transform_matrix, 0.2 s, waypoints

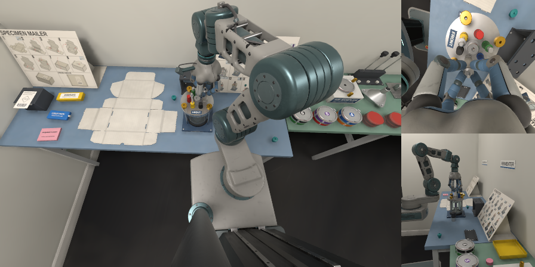R 418 113 247, 0 0 -100, 86 -52 0, 17, tips 0 -18 155, 19 0 156, 0 18 156, -17 0 156. Base. Camera -1 159 754, 40 -2 -92, -6 -100 0
matrix: 0.515 0.857 -0.001 0.418 0.857 -0.515 -0.001 0.113 -0.001 0.000 -1.000 0.247; gripper: 0.017; thumb: 0.000 -0.018 0.155; index: 0.019 0.000 0.156; middle: 0.000 0.018 0.156; ring: -0.017 0.000 0.156
base: 0.000 0.000 0.000

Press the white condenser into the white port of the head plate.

matrix: 0.515 0.857 -0.003 0.418 0.857 -0.515 -0.001 0.113 -0.003 -0.002 -1.000 0.237; gripper: 0.002; thumb: 0.000 0.003 0.143; index: -0.015 0.000 0.133; middle: 0.001 -0.015 0.132; ring: 0.016 0.000 0.133
